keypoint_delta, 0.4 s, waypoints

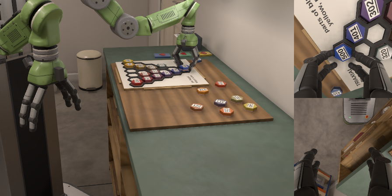R -240 407 819, 0 100 0, 59 0 81, 126, tips 18 -74 147, 18 74 147, -18 74 147, -18 -74 147. L 185 507 1547, -1 100 0, -94 -1 33, 39, tips 18 27 147, 18 -27 147, -18 -23 146, -18 23 145. Base. Camera 554, 1 40 92, 100 -2 0

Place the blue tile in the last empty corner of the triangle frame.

L500504501497501501507500497t500503500i500497500m500497500r500503500 B500500500
